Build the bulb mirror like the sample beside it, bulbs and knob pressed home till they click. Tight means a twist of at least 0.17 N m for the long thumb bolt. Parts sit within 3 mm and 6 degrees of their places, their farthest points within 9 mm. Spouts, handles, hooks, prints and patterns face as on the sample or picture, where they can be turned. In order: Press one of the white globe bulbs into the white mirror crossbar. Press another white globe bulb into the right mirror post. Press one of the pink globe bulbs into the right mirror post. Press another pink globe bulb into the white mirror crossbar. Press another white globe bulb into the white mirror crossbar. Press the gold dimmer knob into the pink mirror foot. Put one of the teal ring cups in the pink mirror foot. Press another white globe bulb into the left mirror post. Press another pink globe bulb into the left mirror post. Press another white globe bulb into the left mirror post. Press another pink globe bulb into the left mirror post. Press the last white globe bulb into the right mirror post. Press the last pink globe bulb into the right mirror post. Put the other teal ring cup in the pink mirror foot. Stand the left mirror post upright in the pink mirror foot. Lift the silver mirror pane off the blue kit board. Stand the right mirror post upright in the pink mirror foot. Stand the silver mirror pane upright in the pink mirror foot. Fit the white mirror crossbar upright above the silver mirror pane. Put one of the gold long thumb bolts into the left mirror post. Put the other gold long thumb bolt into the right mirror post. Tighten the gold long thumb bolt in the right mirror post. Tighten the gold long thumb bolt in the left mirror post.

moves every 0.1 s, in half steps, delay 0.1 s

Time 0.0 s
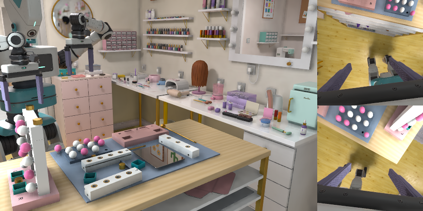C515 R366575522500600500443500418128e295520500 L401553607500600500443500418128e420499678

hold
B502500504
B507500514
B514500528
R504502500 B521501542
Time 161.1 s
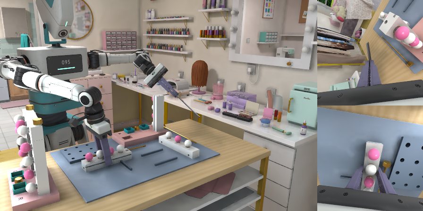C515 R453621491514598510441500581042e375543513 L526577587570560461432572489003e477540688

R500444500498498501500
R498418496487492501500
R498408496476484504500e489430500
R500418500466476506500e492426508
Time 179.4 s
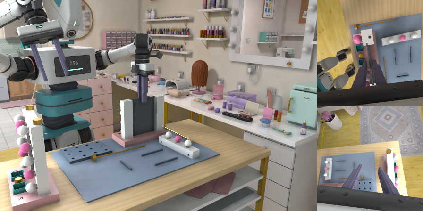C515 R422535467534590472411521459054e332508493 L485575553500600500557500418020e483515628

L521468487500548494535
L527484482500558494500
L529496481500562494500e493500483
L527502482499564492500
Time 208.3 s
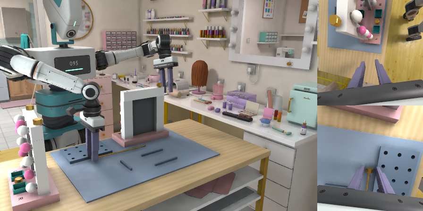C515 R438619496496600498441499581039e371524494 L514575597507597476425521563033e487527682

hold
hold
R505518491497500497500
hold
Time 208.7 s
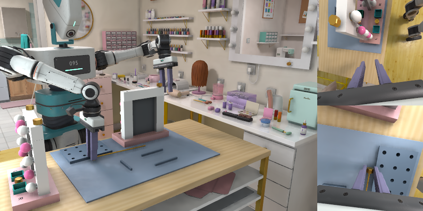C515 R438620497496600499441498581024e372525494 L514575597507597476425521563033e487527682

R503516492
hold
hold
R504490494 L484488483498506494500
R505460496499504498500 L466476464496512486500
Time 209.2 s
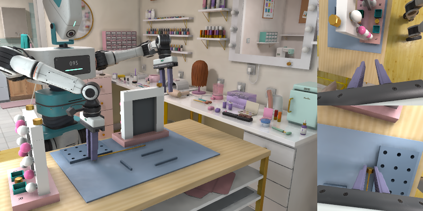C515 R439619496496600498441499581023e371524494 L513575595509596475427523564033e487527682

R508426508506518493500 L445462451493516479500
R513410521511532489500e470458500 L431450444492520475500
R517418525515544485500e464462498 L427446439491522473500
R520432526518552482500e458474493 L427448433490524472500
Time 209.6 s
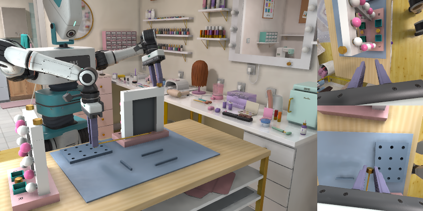C515 R441604499503600503456498590023e367518494 L501566585520593469440537571033e487523680

R519438529520554481500e456480492 L421454431490524472500
R520436528522554480500e456480494 L420456432490524472500
R522436526523554482500 L418462432490526472500e494454444
R522436526524552484500 L417470431490524472500e490452435
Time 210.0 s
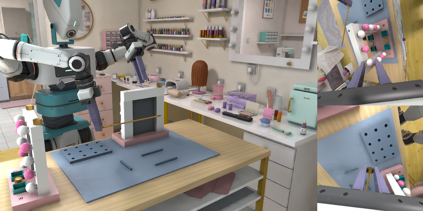C515 R445590504522597514496487599023e358513493 L483556570534584457464554576033e487515670

R520434526527552487500 L416476429491524473500e489456427
R518434527531552487500 L417480431491524473500e483460423
R520436528534550488500 L427484439492520475500e481464428
R519436529537546489500 L437486448492518482500e478472438
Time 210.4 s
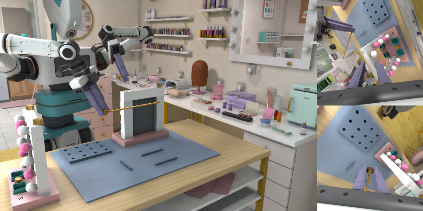C515 R450573511541588523536462585023e348508493 L462550554542571443493565576033e482502650

R520434526539546490500 L450488458494514485500
R520434526539546490500 L464492470495510489500
R520432526540544492500 L480496482498506494500
R520432526543542493500
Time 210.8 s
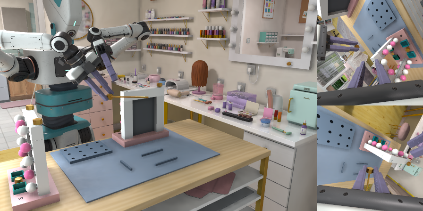C515 R455558517557576530557437553023e341507493 L453548547543565438505567574033e478499641

R520434526545540494500
R518434527546538496500
R517432525549534497500
R517430525551532498500
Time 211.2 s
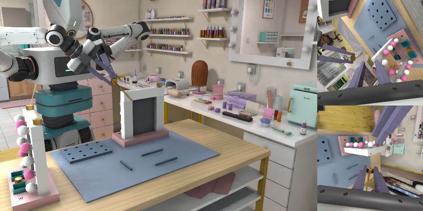C515 R459543523570562537564423508023e337506494 L453548547543565437505568574033e478499641

R517432525553530497500
R517432525553530497500
R517432525554528499500
R514432524554524499500
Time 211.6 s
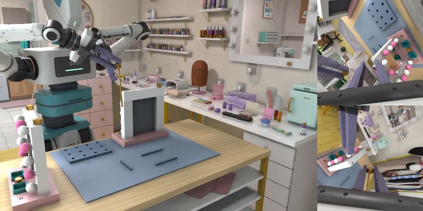C515 R463530528579546541560427468023e335505494 L453548547543565437505567574033e478499641

R514432524556520500500
R514430524559518501500
R515430526559514501500
R515430526556512500500
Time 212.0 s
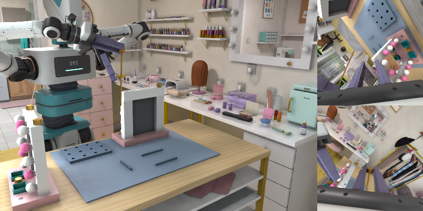C515 R466514533585527544552450430023e334504495 L453548547543565437505567574033e478499641

R514434522556512500500
R513438521555510501500
R511446517546508502500
R511458515538506502500
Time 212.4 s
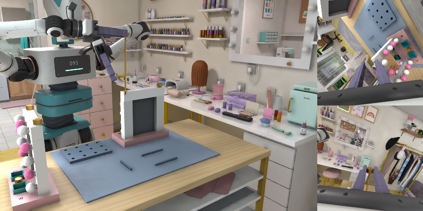C515 R469500538589508544545485412023e336504494 L453548547543565437505567574033e478499641

R506486510526504500500
R502510504514502498500
R500510500506502498500
hold
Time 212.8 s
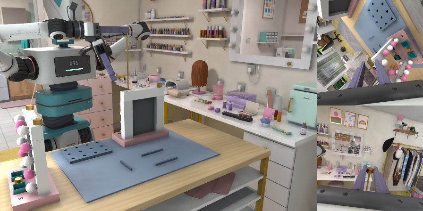C515 R471498540591500542542500409023e337507493 L453548547543565437505567574033e478499641

hold
hold
hold
R492504497
R488508496497500499500
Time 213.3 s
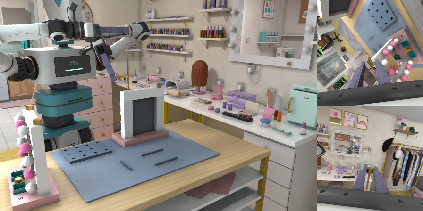C515 R471498540591500542542500409023e337507493 L453548547543565437505567574033e478499641

R490508496
R497508499
R501508502
R501508502
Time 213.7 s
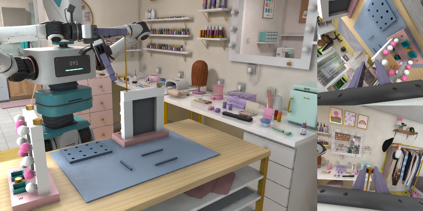C515 R469500539591500542542499409023e335508493 L453548547543565437505567574033e478499641

hold
R499500498
hold
hold
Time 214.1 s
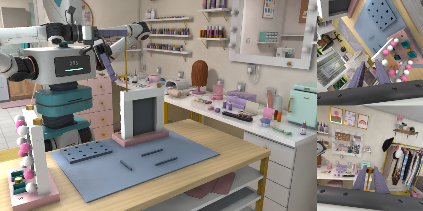C515 R469501539591500542542499409023e335509492 L453548547543565437505567574033e478499641

R500520500
R500542500
R499556498
R499562498
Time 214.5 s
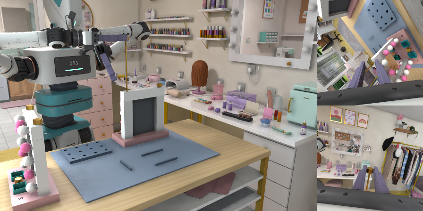C515 R469509539591500542542499409023e336514490 L453548547543565437505567574033e478499641

R500566500
R500566500
R501564502
R500564500
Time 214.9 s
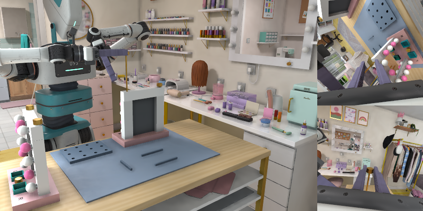C515 R469523539591500542542499409023e337526486 L453548547543565437505567574033e478499641

R500564500
R500564500
R498566501
R498566501
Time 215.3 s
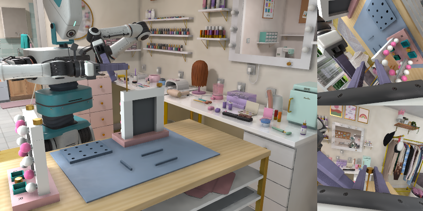C515 R469536539591500542542499409023e337535485 L453548547543565437505567574033e478499641

R500564500
R500562500
R500556500
R500548500
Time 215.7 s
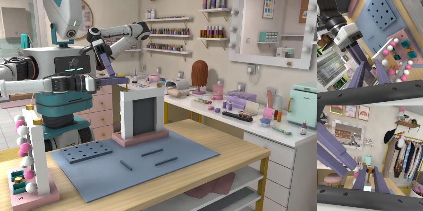C515 R469552539591500542542499409023e337551485 L453548547543565437505567574033e478499641

R501536502
R501524502
R500512500
hold
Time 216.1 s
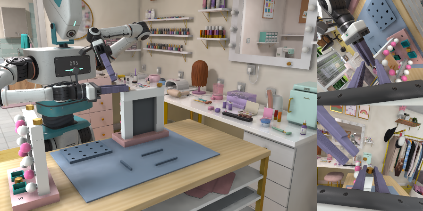C515 R469558539591500542542499409023e337557486 L453548547543565437505567574033e478499641

hold
R500500500500500500510
hold
hold
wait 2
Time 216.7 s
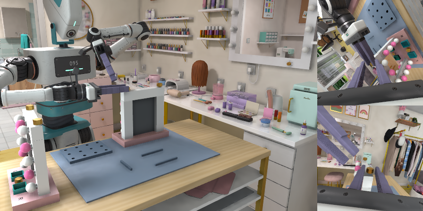C515 R469558539591500542542499409033e337557486 L453548547543565437505567574033e478499641

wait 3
R496478495499500503500
R492458490496500506500
R479466476492498512500
R468486459489498520500e459402500
